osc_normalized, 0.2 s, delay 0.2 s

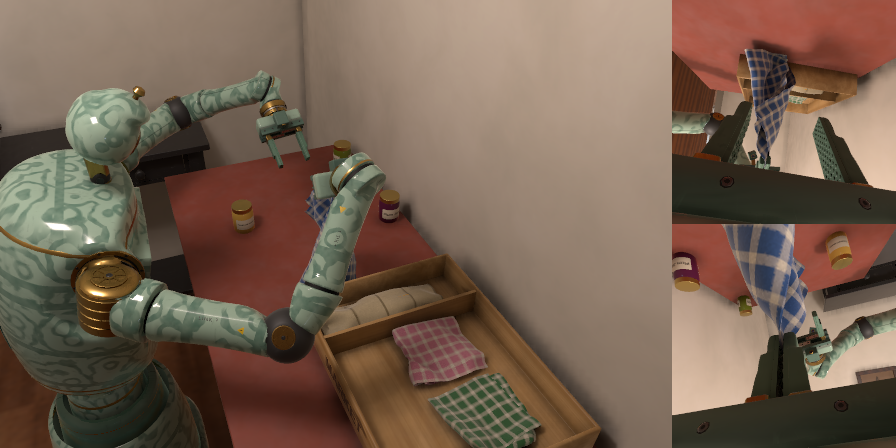R 568 -109 283, 5 83 -56, -100 6 0, 2. L 560 140 213, 8 -81 -58, 100 5 8, 60. Base. Camera 239 -1020 906, 28 75 -60, 93 -35 -1

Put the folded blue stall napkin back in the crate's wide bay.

[0.006, -0.002, 0.006, 0.008, -0.009, -0.123, 1.00, 0.002, -0.069, -0.009, -0.014, 0.021, 0.057, -0.08, 0.000, 0.000, 0.000]
